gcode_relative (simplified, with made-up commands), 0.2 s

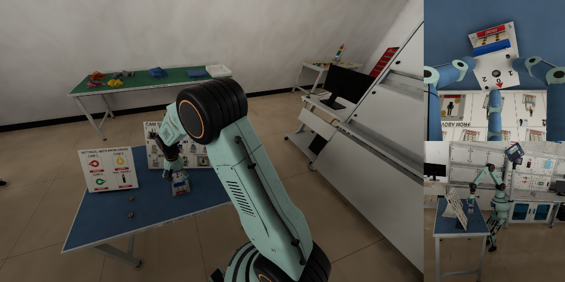R 483 79 123, 0 0 -100, 89 45 0, 53, tips 0 -35 146, 29 17 146, -29 18 146. Base. Camera 41 164 748, 61 -41 -68, -56 -83 0

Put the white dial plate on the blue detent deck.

G91 G1 X0.0 Y-0.1 Z-4.6 A0.0 B0.0 C0.0 S38.0
